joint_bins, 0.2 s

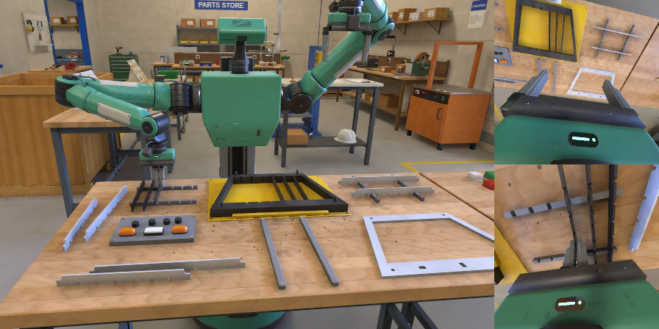R joints 114 69 -123 134 -91 77 -117, 403 -307 40, 0 0 -100, 0 -100 0, 3. L joints 157 40 -126 90 137 -104 40, 487 275 465, 0 0 -100, 0 100 0, 110. Torso joints 586. Base. Camera 1516 -127 509, -93 10 -34, 11 99 1

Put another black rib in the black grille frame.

142 121 135 129 147 136 133 0 128 128 128 127 128 127 128 255 127 128 128 128
